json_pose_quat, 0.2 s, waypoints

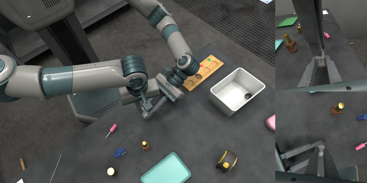R 634 141 69, 0 0 -100, -30 -96 0, 15. L 634 147 19, 10 -86 -50, -99 -11 0, 27. Camera 920 53 724, -49 14 -86, 50 85 -14
{"right": {"position": [0.634, 0.141, 0.069], "rotation": [0.002, 0.989, -0.150, 0.000], "gripper": 0.015}, "left": {"position": [0.634, 0.147, 0.019], "rotation": [0.334, 0.646, -0.575, 0.374], "gripper": 0.027}}

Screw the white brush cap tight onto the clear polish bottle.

{"right": {"position": [0.634, 0.140, 0.068], "rotation": [0.003, 0.896, -0.444, 0.000], "gripper": 0.010}, "left": {"gripper": 0.022}}
